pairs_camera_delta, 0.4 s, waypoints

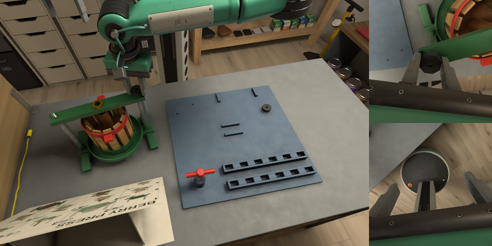R -371 -346 673, 2 56 83, -95 -24 18, 110. L -140 -97 615, 1 56 83, -99 -11 9, 32. Base. Camera 684, -2 -56 -83

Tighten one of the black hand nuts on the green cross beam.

R: position x=+0 y=-1 z=+1 rotation rx=-0.1 ry=+0.0 rz=+0.0 | L: position x=-1 y=-1 z=+3 rotation rx=+1.4 ry=+30.0 rz=+43.4 grip=-9 | base forward=+0 left=+0 turn_left=+0.0
